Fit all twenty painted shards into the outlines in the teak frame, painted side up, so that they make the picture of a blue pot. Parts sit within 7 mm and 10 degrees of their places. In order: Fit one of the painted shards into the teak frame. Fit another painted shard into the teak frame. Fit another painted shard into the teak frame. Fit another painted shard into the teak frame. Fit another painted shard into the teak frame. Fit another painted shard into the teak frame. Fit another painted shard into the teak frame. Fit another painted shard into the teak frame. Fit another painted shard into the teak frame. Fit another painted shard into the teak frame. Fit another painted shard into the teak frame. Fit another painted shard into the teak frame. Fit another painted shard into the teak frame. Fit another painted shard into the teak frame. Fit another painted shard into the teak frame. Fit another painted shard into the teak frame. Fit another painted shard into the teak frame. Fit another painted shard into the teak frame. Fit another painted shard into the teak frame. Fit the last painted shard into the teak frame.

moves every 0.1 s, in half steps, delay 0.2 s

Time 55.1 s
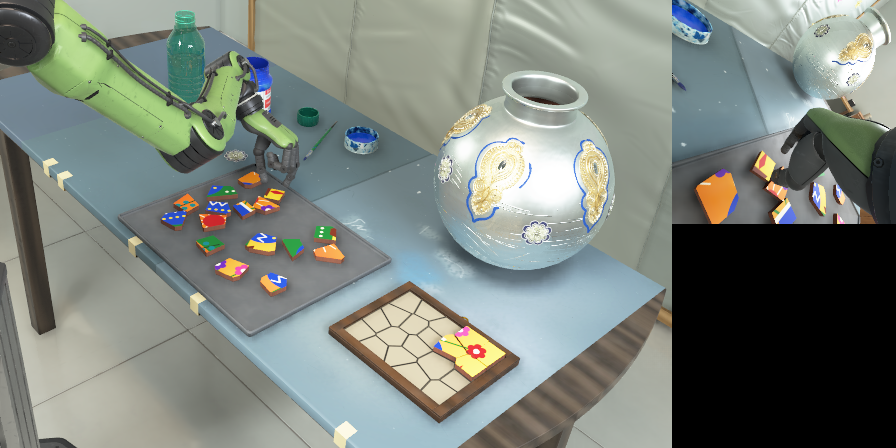C536 R485721592498597475598497480020t515522624i515572626m507543574r490540566e454668535

R499512501501500501500
R499512501503502500500
R499510501
R499510501503500500500
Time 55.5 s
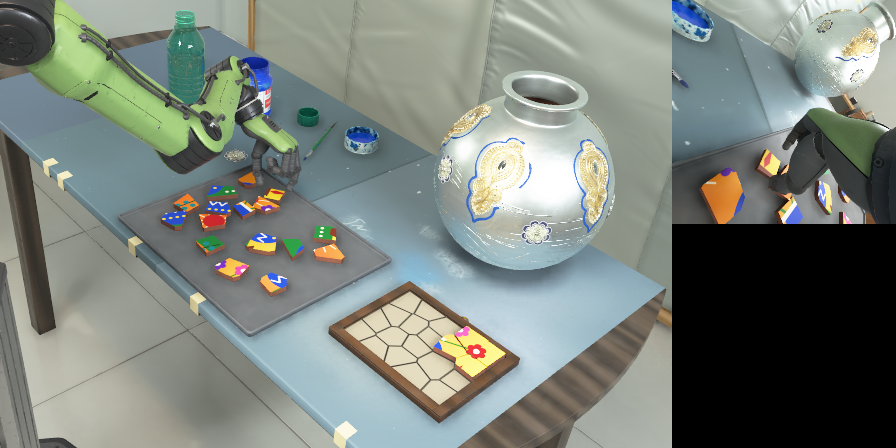C536 R485723592497597477598498479028t515517624i515577626m507543574r490540566e453668535

R499512501503500500500
R500514500t500502500i500498500
R500514500501502501500t501507499i501493499m500500499r500500499
R499514501t500506500i500494500m499500500r500500501
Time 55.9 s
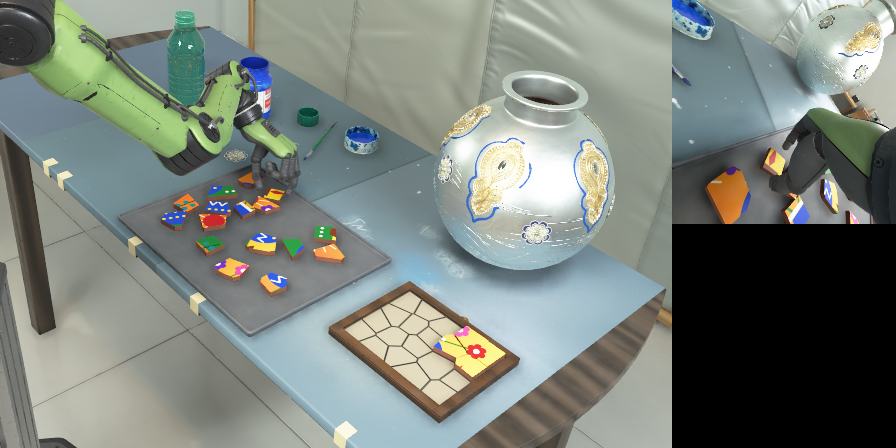C536 R485726593497598479598498478028t515517624i515577626m507543574r490540566e453669535

R499510501t500507500i500492500
Rt500503500i500497500r499500500
Rt500502500i500496500
Rt500503499i500495499r500500499
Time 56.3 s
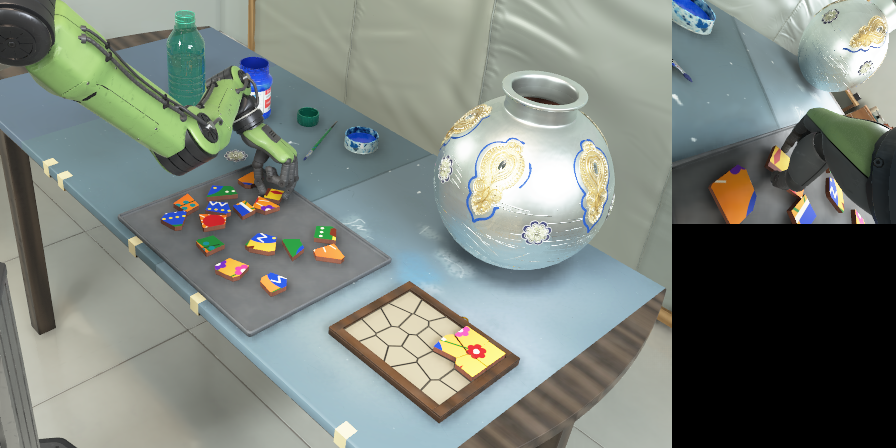C536 R485728593496598479597499477018t515524624i515570626m506543574r490540566e452669535

Rt501507499i501491498m500500498r501500498
Rt501512497i502487496m501500497r501500497
Ri502488497r500500497
R500494500t501513497i501488497m500500497r500500497
R500488500m500500497r500500497
R500480500499500499500i501488497m500500497
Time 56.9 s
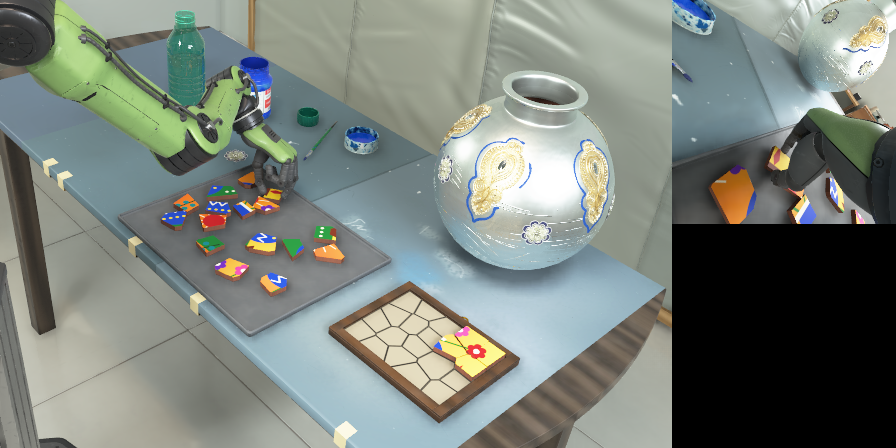C536 R485728593496598480597499477016t515525624i516568625m507543571r490540563e452669535

R499474499499500499500i501490498m500500497r500500497
R500466500497500497500t500505499i501494499m500500497
R500466500t500503500i501496500m500500497r500501497
R500480500t499491503i499508503m500500508r500500507
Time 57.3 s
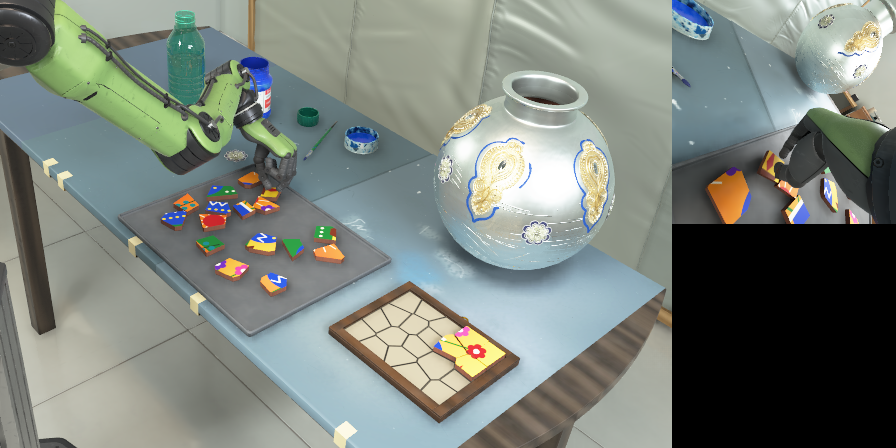C536 R485724593497598479597498477000t516536621i516557622m507543567r490540560e453669535

R499494499t499492503i498510503
R500500500500500500500
Rt500495501i499505501
R499504501t500489500i500511500r500500501
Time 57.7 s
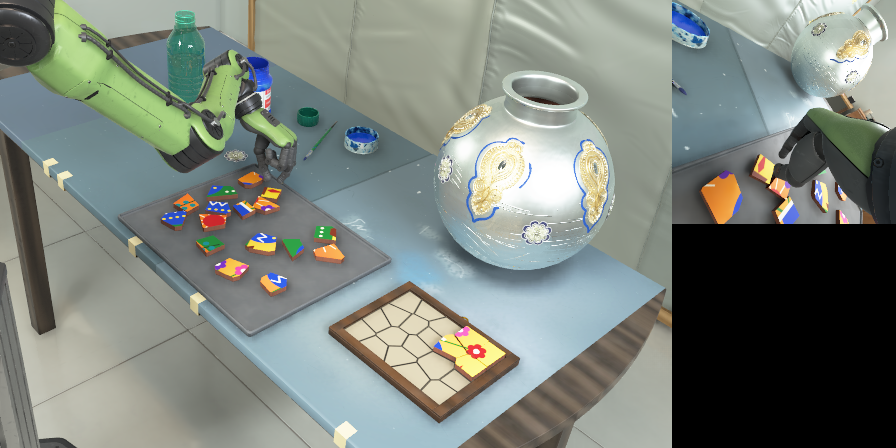C536 R485720593498597478597497477005t515532624i516561625m507543572r490540564e454668535

R497508500501498501500t500488500i500512500
R496512501501496501500
R496512501503496500500
R497510500503496500500t500498500
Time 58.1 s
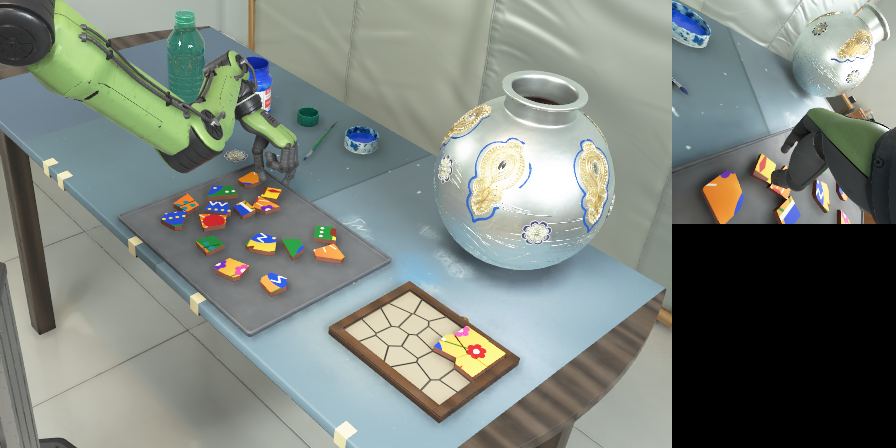C536 R485721593498598478597497478021t515522624i515572626m507543574r490540566e454668535

R497510500
R496510501501496501500
R496512501501496501500
R497512503
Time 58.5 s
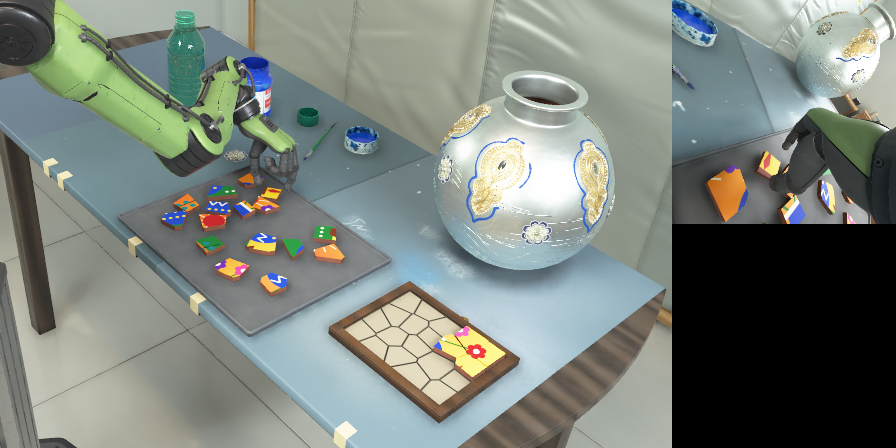C536 R484723593498598479598498480027t515517624i515576626m507543574r490540566e453669534

R499512501503498500500t500503500i500498500
R499514501503498500500t500505499i500495499r500500499
R499516499501498501500t500503500i500497500r499500500
R499512499t500509500i500491500r499500500
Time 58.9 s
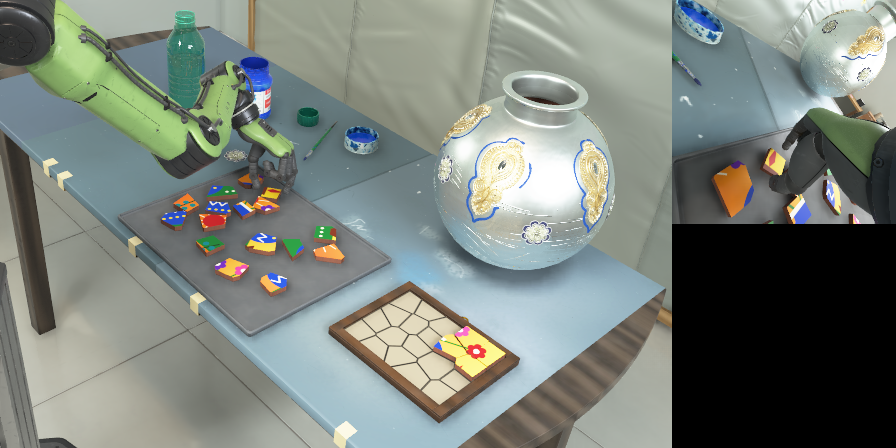C536 R483726594498598481598499483026t515518624i515575626m507543574r490540566e452670533

Rt500502500i500498500r500500501
R499502501i500498500
Rt500501499i500497499r501500500
Rt501507499i501491499m500500498r500500498
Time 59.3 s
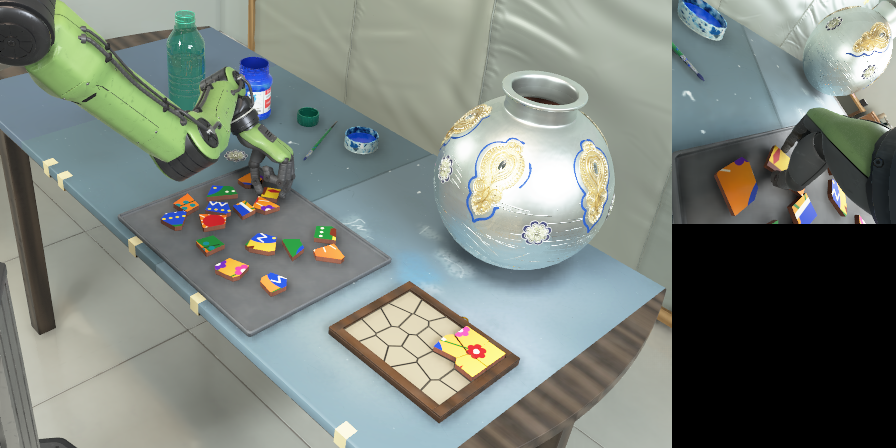C536 R483728593497598481599499483017t515524624i515570626m507543574r489540566e452670533

Rt501512498i501487497m500500497r500500497
R500498500t501513498m500500497r500500497
R500494500i502488497m500500497r500500497
R500490500i502488497m500500497r500500497
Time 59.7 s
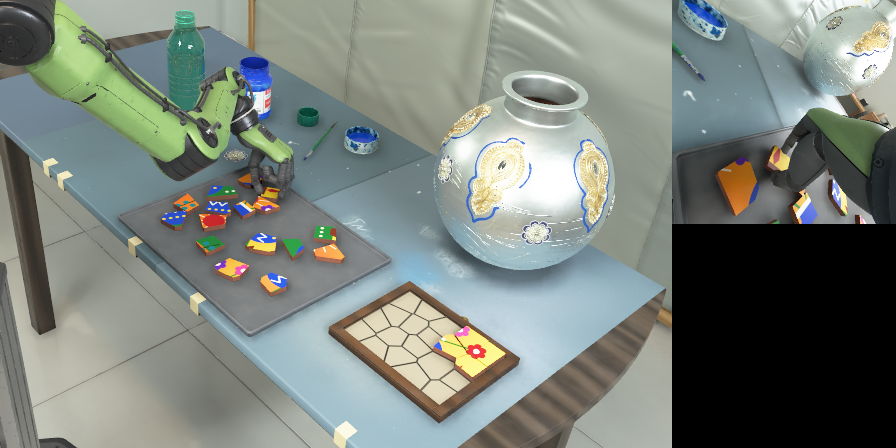C536 R483728594497598481599500483016t515524624i515568625m507543572r490540564e452670533

R500482500499500499500m500500497r500500497
R499476499t501512497i501488497m500500497r500500497
R500468500497500497500i501492498m500500497r500501497
R500464500t500504499i500496499m500500497r500501497
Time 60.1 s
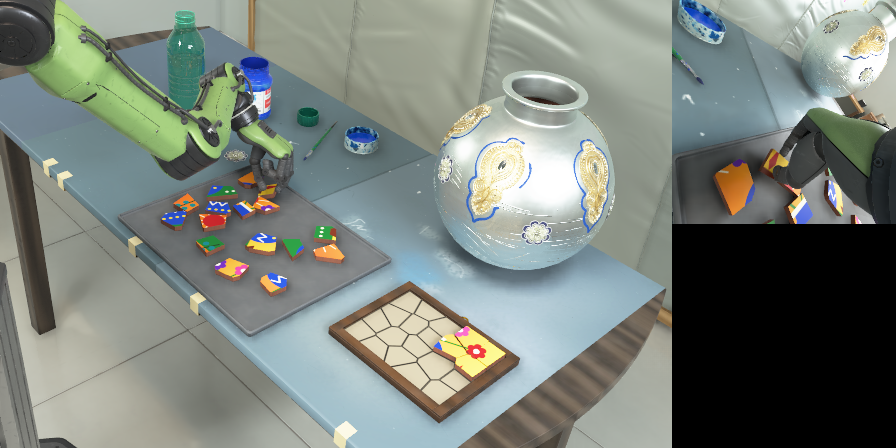C536 R483725594498598481599498483000t516535622i517557623m507543568r490540560e453670533

R500474500500500497500t499492503i498509503m499500505r500500505
Rt499494503i498507503m499500508r500499508
Rt499492503i498509503
Rt500497501m500501503
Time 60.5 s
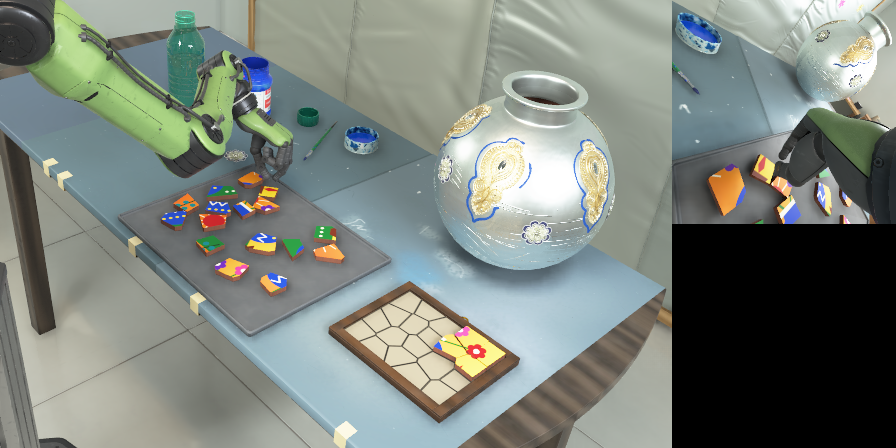C536 R483720594500598480599497483004t515533624i516561624m506543570r490540563e454669533

R499502501t500490500i500510500m500501502
R497506500501498501500t500487500i500513500
R496510501503496500500m500500501
R496512501
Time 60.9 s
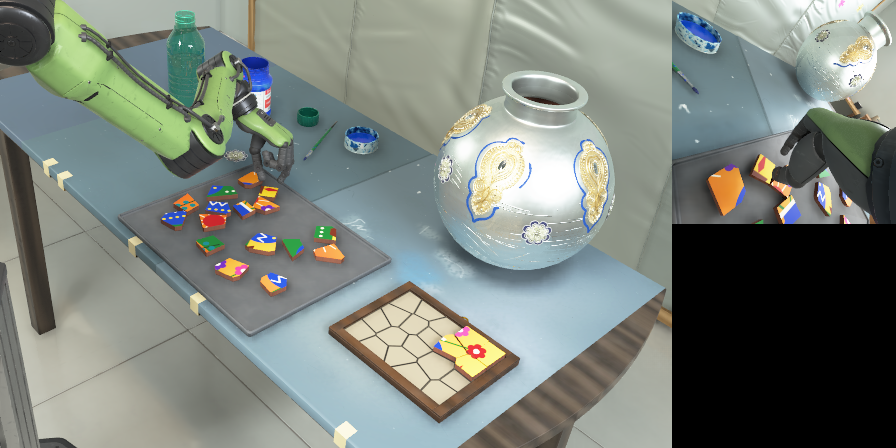C536 R483720594500598480599497484015t515526624i515568625m506544574r490540566e454669533

R497510503503498500500
R499512501503498500500
R497512500503498500500
R497510500501496501500
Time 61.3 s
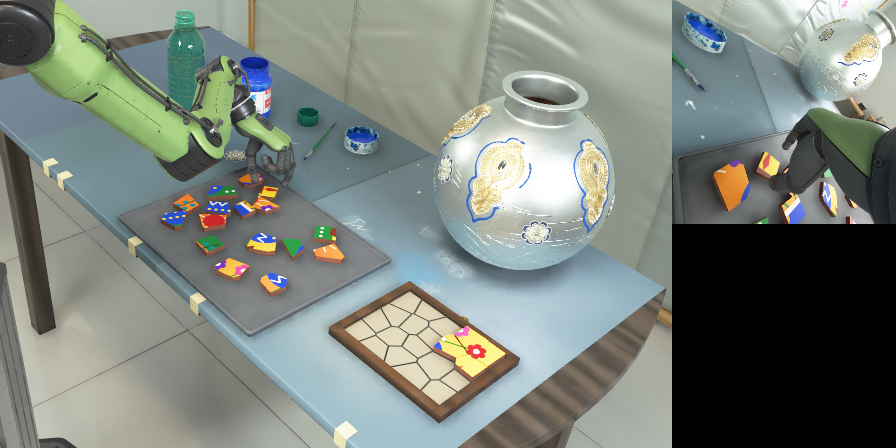C536 R482722594500598482599497486028t515517625i515577625m506544575r490540566e454670532

R496510501501496501500
R497510503503498500500
R499510501
R500508500
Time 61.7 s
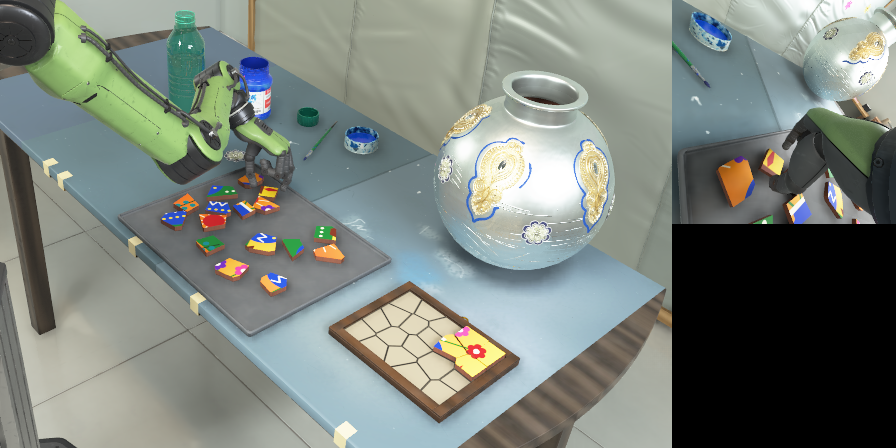C536 R482725594500599484599498488028t515517625i515577625m506544575r490540566e453670531

R500508500500500500500
R500508500
R499506501500500500500
R499506501
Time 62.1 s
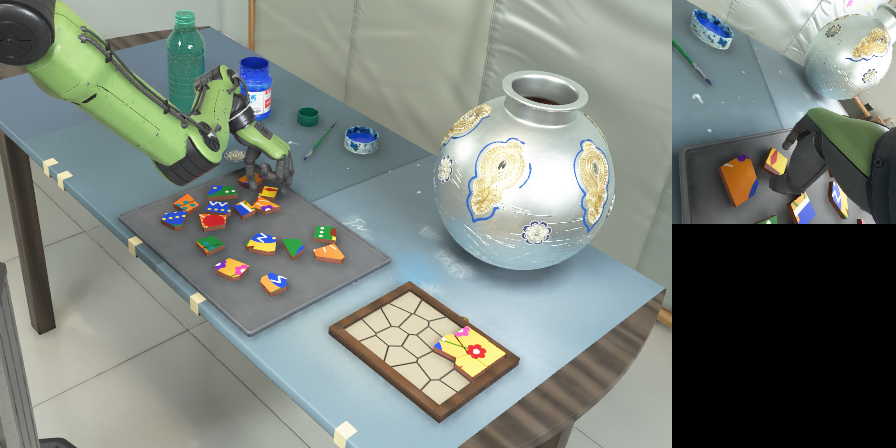C536 R482727594499599484599499488028t515517625i515577625m506544575r490540566e453671531

R500506500500500500500
R499508499
R499508499500500500500
R500506500
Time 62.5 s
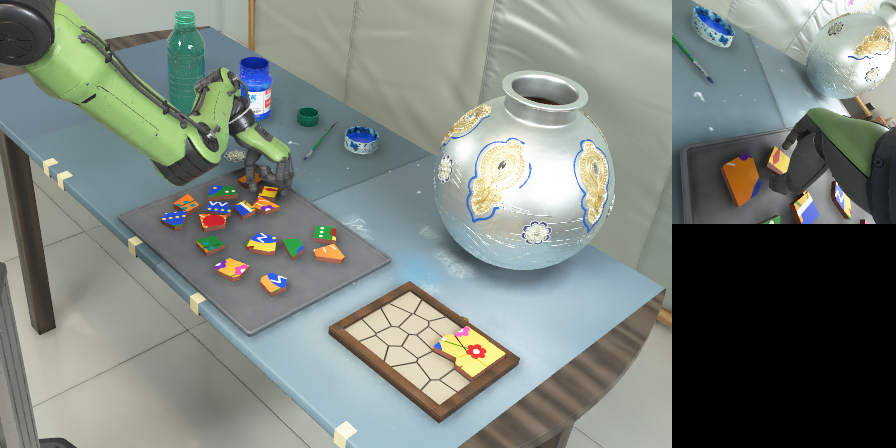C536 R482728594499599485599499488028t515517625i515577625m506544575r490540566e453671531

R500506500500500500500
R500508500t501500500
R500500500
hold
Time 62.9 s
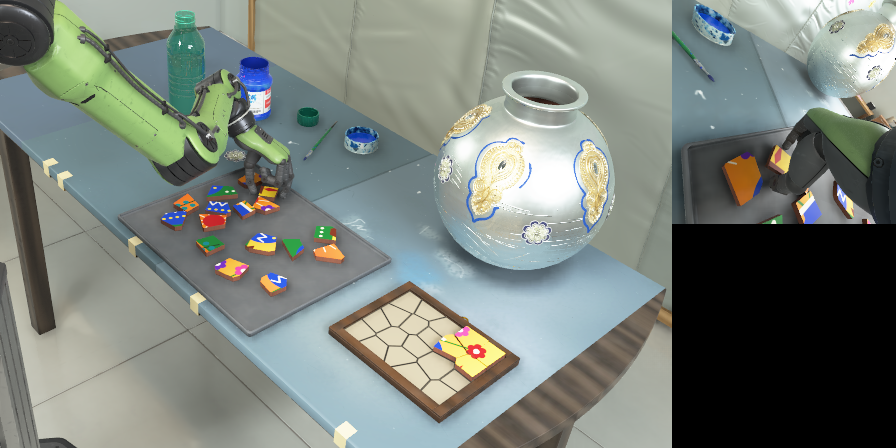C536 R482729595498599485599500488028t514517624i515577625m506544575r490540566e452671531

hold
hold
hold
Rt501500500
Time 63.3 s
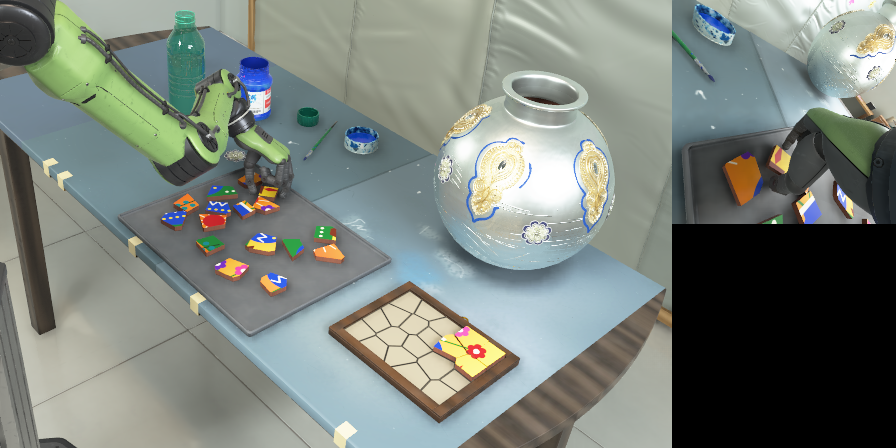C536 R482729595498599485599500488028t514517624i515577625m506544575r490540566e452671531

Rt501504500i500496500
Rt501512500i500488500
R500498497i500488500
Rt500504499i500496499
Rt500508498i501493498m500500498r500500498
R501500499t501513497i502488497m500500497r500500497
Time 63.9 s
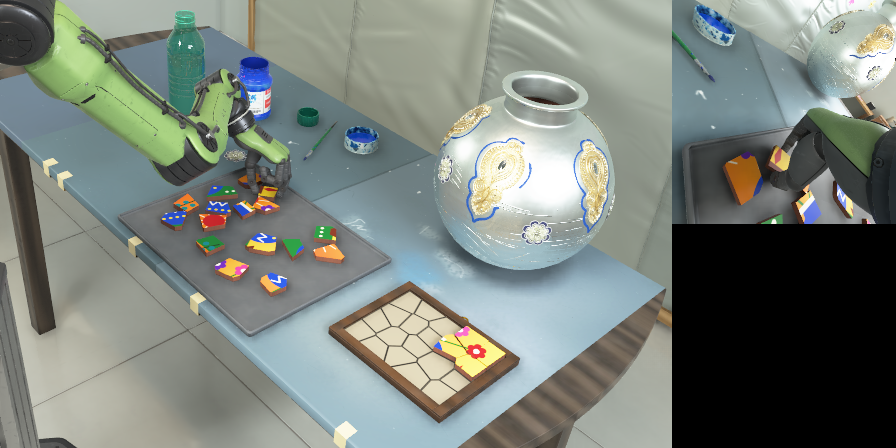C536 R482729594499599485599500488017t515524625i515569626m506544574r490540566e452671531

Ri502488497m500500497
Rt501513497i501488497m500500497r500500497
Rm500500497r500500497
Ri501488497m500500497
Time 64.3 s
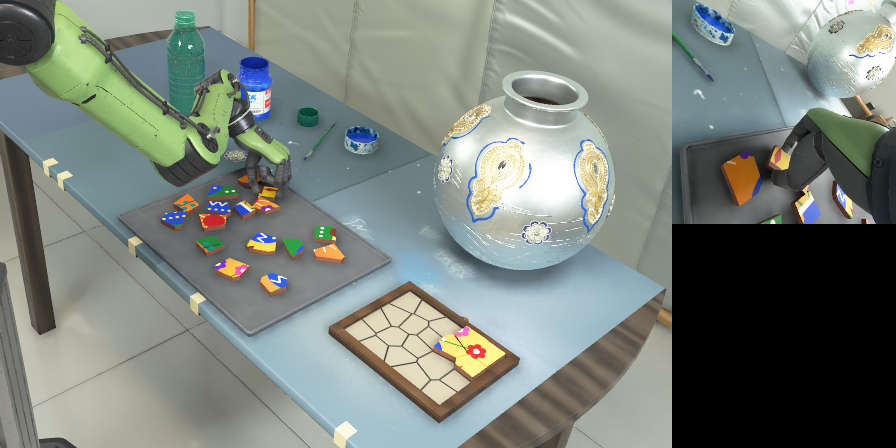C536 R482729594499599485599499488016t515525624i516568625m506544572r490540563e452671530

Rm500500497r500500497
hold
R500498500m500500497r500501497
hold
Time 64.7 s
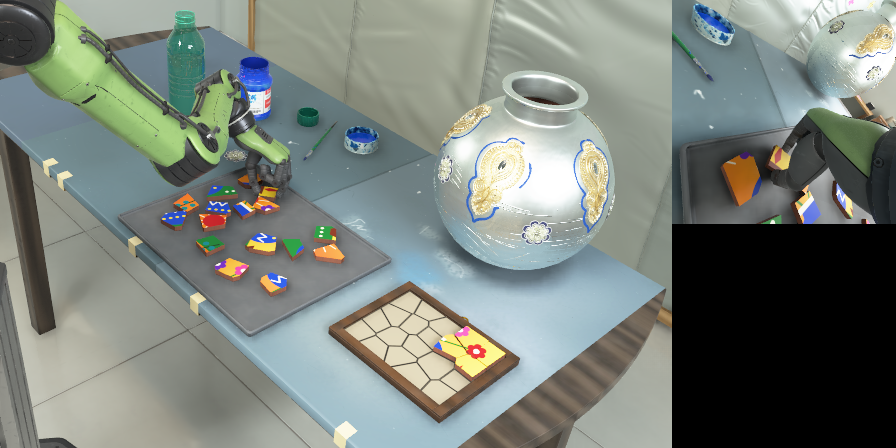C536 R482729594499599485599499488016t515525624i515568625m506544568r490540559e452671530

Rm500500497r500501498
hold
hold
R500494500501500499500m500501498r500502499
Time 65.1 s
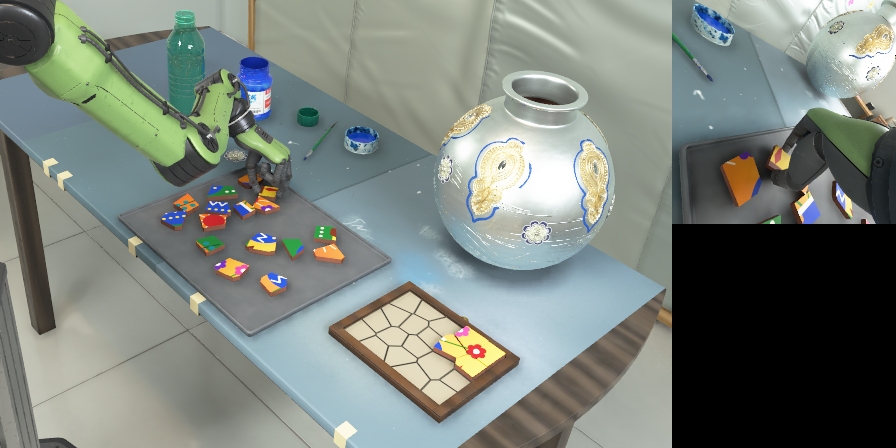C536 R482729594499599485599499488016t515525624i515568625m506544564r490541557e452671530

R500488500
R500482500499500499500
R499476499497500497500
R499466501
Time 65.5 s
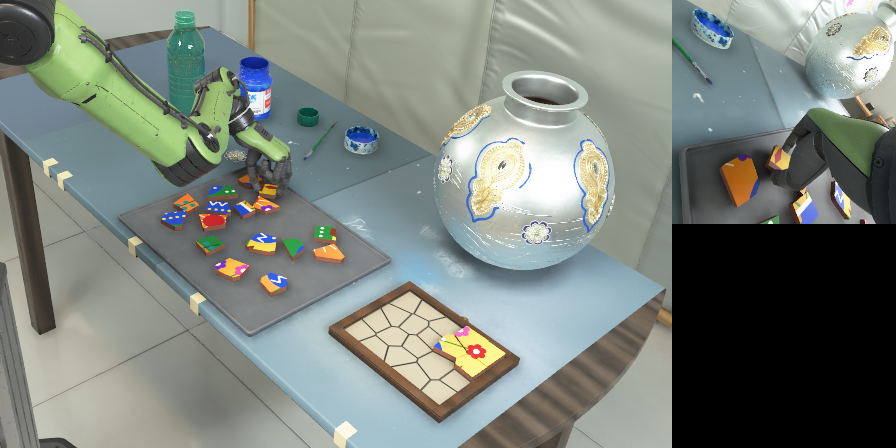C536 R482727594500599485599499488016t515525624i515568625m506545562r490543556e453671530

R500464500499500496500
R500476500
hold
hold
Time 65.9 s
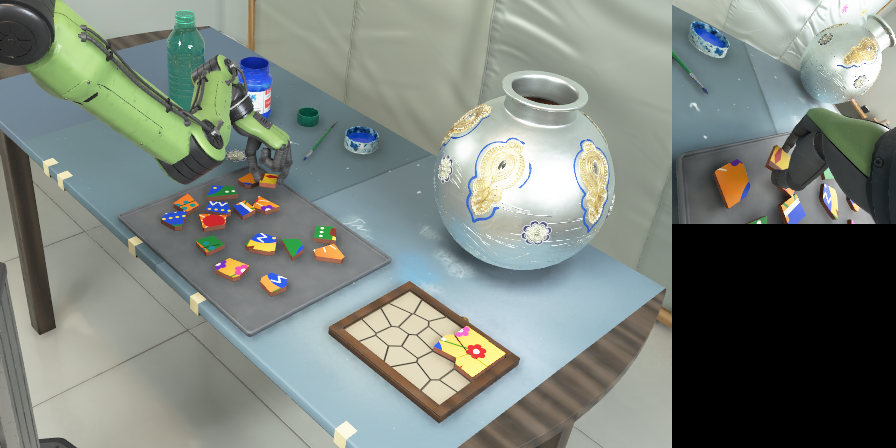C536 R482720594502599484599496488016t515525624i515568625m506545562r490543556e455670530

hold
B500500497
B500500488
B500500473
R501500499 B500500459
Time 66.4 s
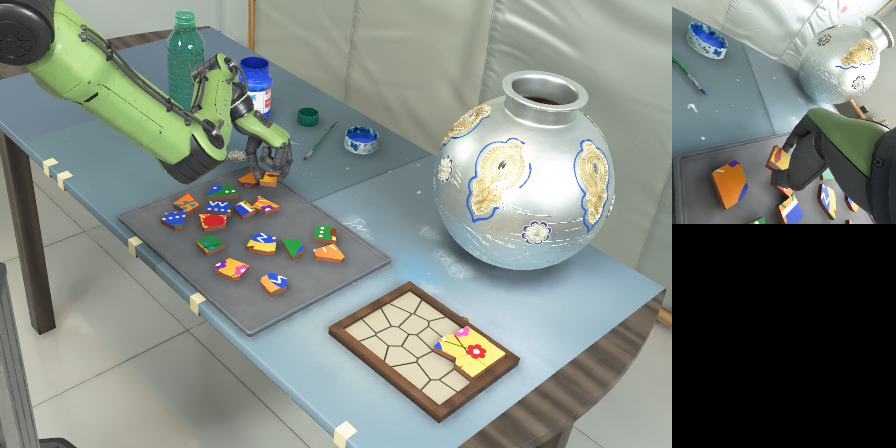C536 R483720594502599484599496488016t515525624i515568625m506545562r490543556e455670530

B500500447
R501500499 B500500438
B500500431
B500500426
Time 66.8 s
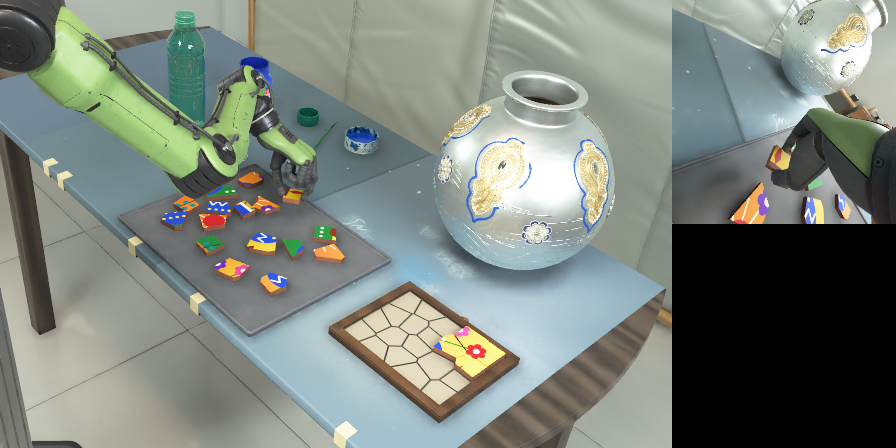C536 R497720578500599484597496475016t515525624i515568625m506545562r490543556e461670520

R500500497 B500500425
B500500425
B500500428
B500500434
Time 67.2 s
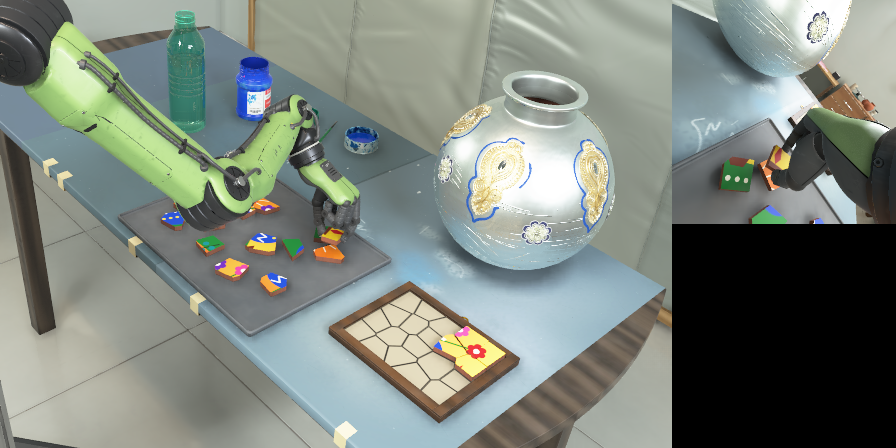C536 R517721547496599484589496454016t515525624i515568625m506545562r490543556e468670499

R499498501 B500500443
B500500454
B500500466
R499498501 B500500479
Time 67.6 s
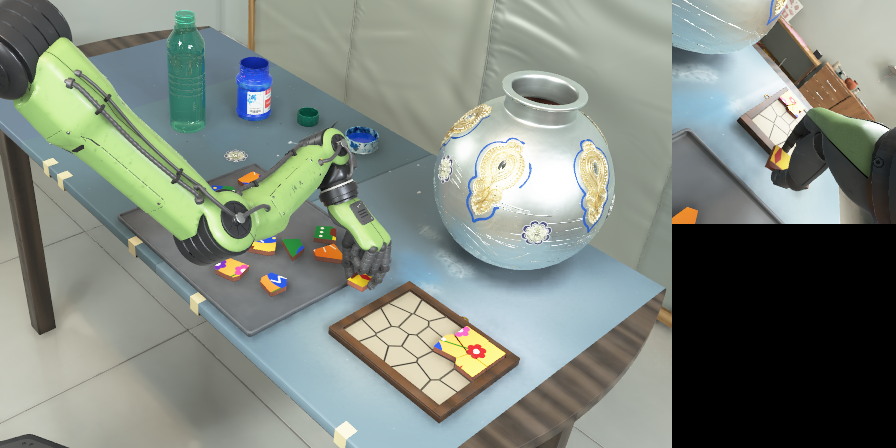C536 R528720518493599485579496439016t515525624i515568625m506545562r490543556e471670479

hold
R499498501
hold
hold
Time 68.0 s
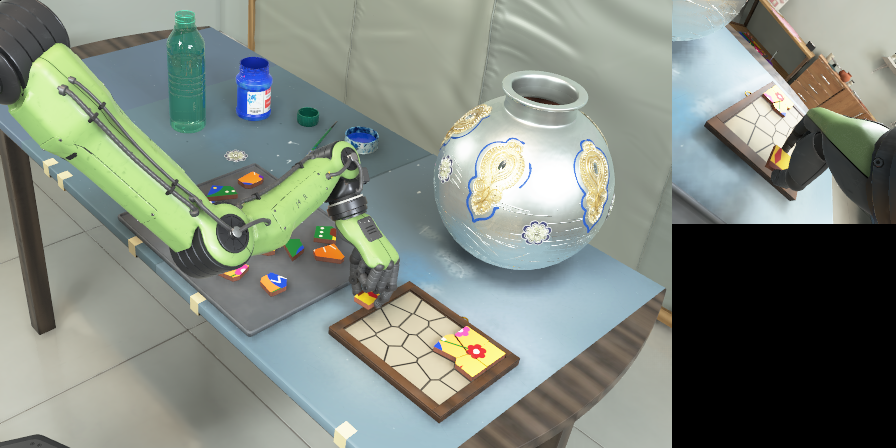C536 R530720509493599486575496435016t515525624i515568625m506545562r490543556e471670472

R500500500
hold
hold
R510496490500488492500
R520494477500472486500
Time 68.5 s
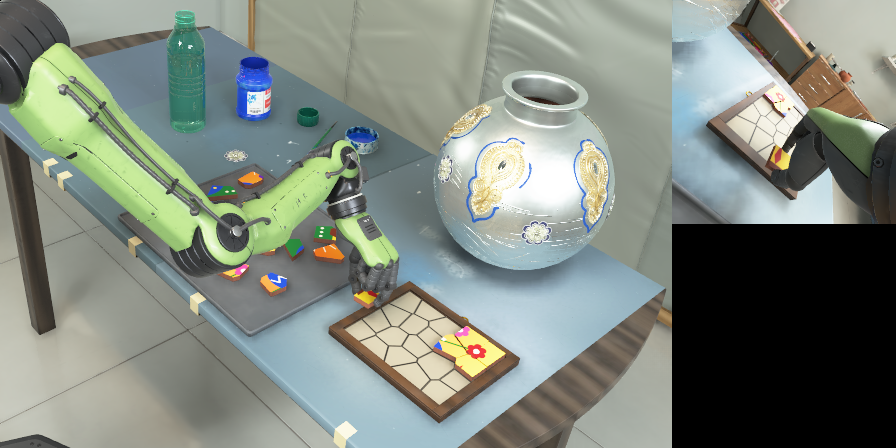C536 R530720510493599486576496435016t515525624i515568625m506545562r490543556e471670472

R528492463499456479500
R533488456496442476500
R533488453490436479500
R531490455486434483500
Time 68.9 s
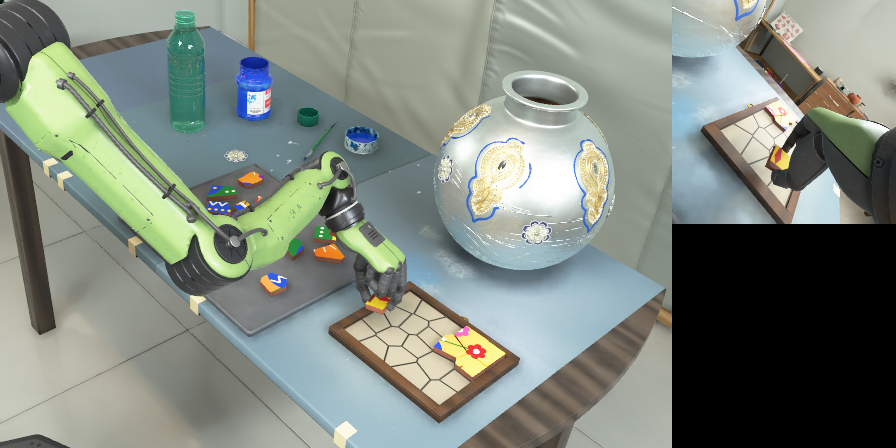C536 R535719504508599485588486455016t515525624i515568625m506545562r490543556e472668461

R533494453482434487500
R535496453477434491500
R540498455476436496500
R541500456475438500500
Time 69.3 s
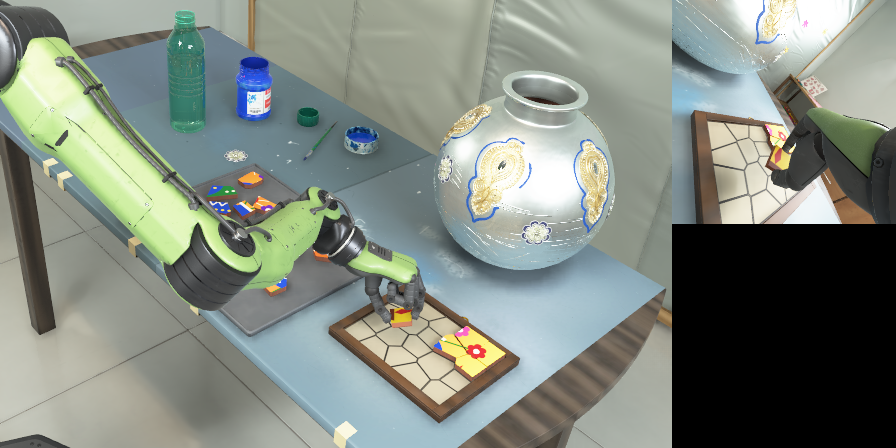C536 R544717492530594482595472510016t515525624i515568625m506545562r490543556e478648436

R545502460477444506500
R548504463483450508500
R548508463492462511500
R544508462500470514500
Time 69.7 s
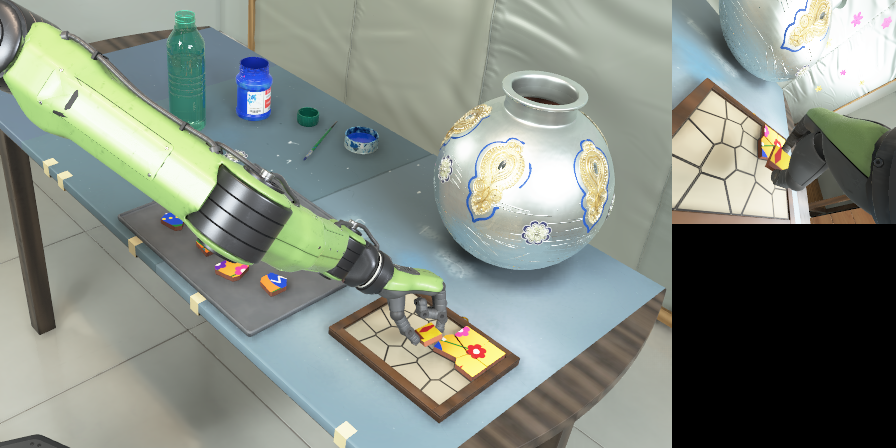C536 R554717484535592480583480552016t515525624i515568625m506545562r490543556e486628435

R537506460511478517500
R527506459517484517500
R514506463517488514500
R506504472513492510500
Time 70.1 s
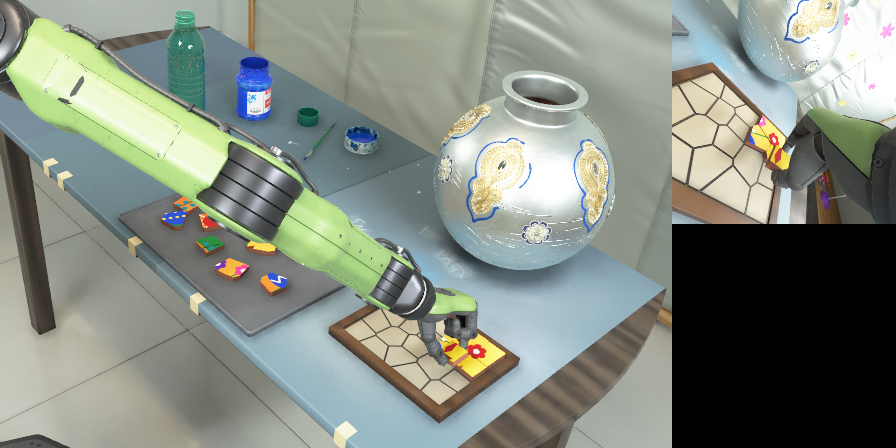C536 R562719475527596491574485565016t515525624i515568625m506545562r490543556e487626435

R503500486508496506500
hold
R499500501
hold
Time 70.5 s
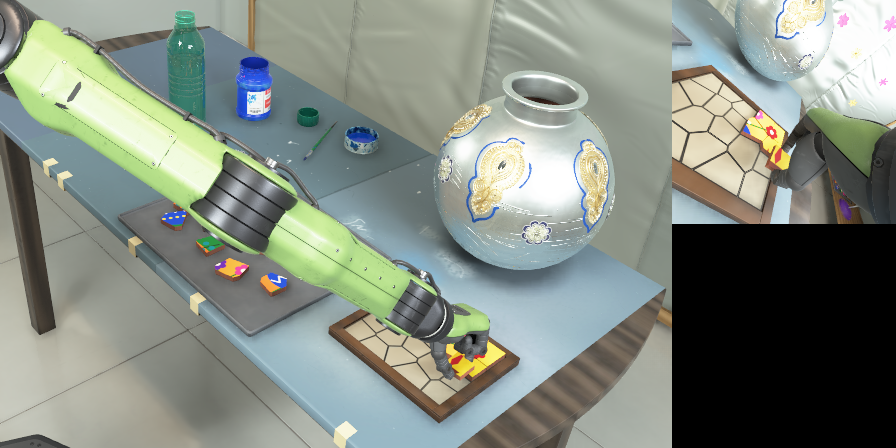C536 R563719472522597498572485567016t515525624i515568625m506545562r490543556e486628434

hold
hold
R496510504499500496500
R494522508499500490500
R497524506500500492500
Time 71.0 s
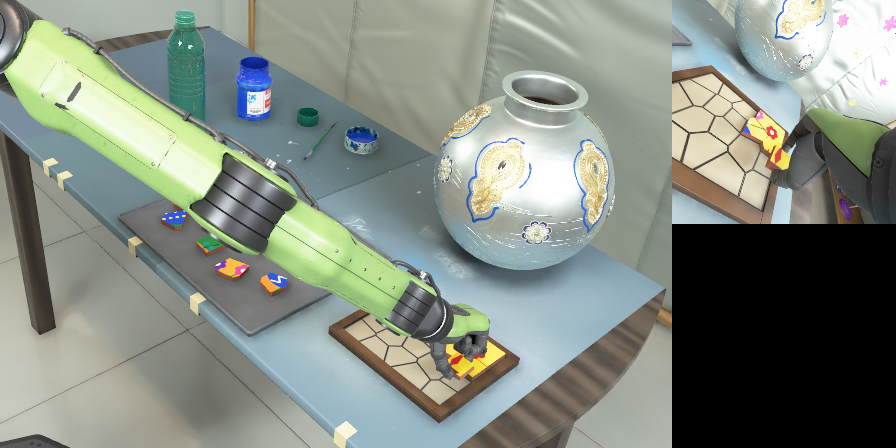C536 R563720472523597498572485567016t515525624i515568625m506545562r490543556e485629434

R499520501501500493500
R500514500
R499510501
R501504501500502497500
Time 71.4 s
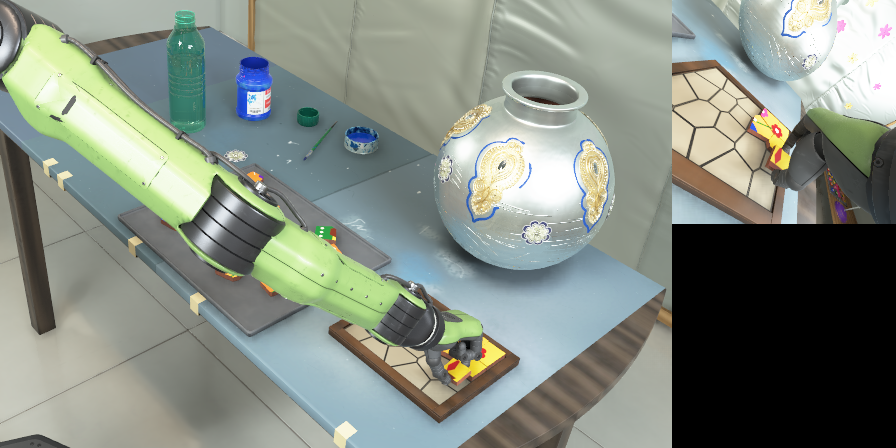C536 R563724473528596498572481567016t515525624i515568625m506545562r490543556e483635433

R501502501t500509498i502491498
R501502501t500503499i501497499
R500502500t500499500i500501500
Rt500498500i499502500
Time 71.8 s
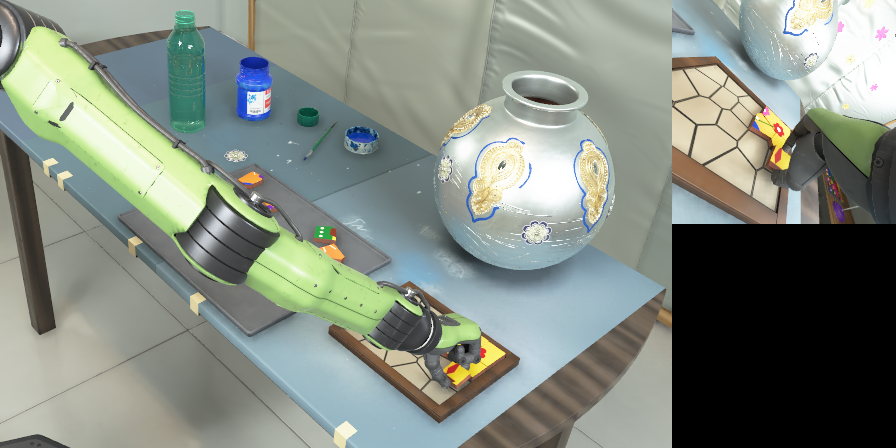C536 R563725473529596498572479566017t515525624i515568625m506545562r490543556e481638433

Rt500497500i499503500
Rt500497500i500503500
Rm500499502r500499502
Ri500502500m500499506r500499505
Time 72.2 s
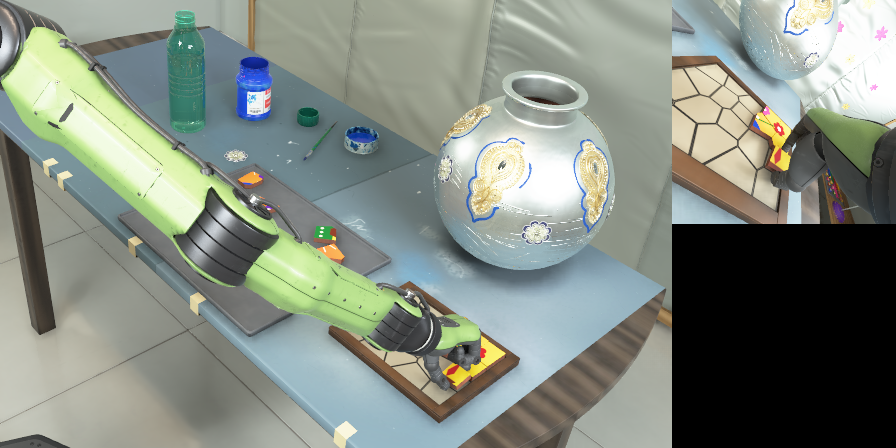C536 R563726473530596498572479566021t515522624i515571625m506545562r490543556e481638433

Rm500498507r500499505
R499498499i500501500m500499507r500499505
R496496496499500501500m500500506r500499505
R496496496497500503500t500499500r500499504
